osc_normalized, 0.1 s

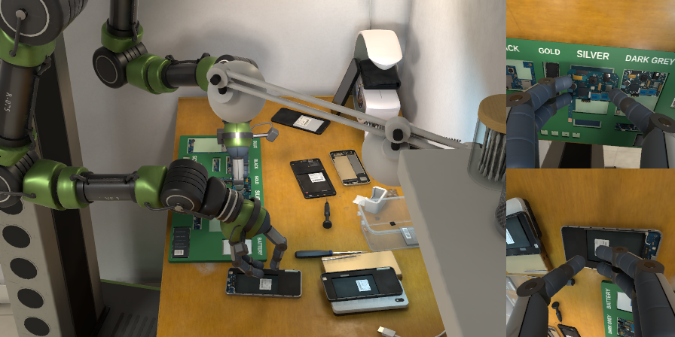R 434 -194 54, 34 7 -94, -92 -20 -34, 12, tips 0 -15 146, 12 14 146, -12 14 147. L 329 57 55, 2 5 -100, 21 -98 -4, 44, tips 0 31 145, 12 -30 147, -12 -30 147. Base. Camera 625 -1255 1054, -16 80 -58, 98 20 0

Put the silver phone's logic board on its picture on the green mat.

[0.000, 0.000, 0.000, 0.000, 0.000, 0.000, 0.81, 0.000, 0.000, 0.000, 0.000, 0.000, 0.000, 0.000, 0.000, 0.000, 0.000, 0.000, 0.000, 0.000, 0.000, 0.000, 0.54, 0.000, 0.000, 0.000, 0.000, 0.000, 0.000, 0.000, 0.000, 0.000, 0.000, 0.000, 0.000]
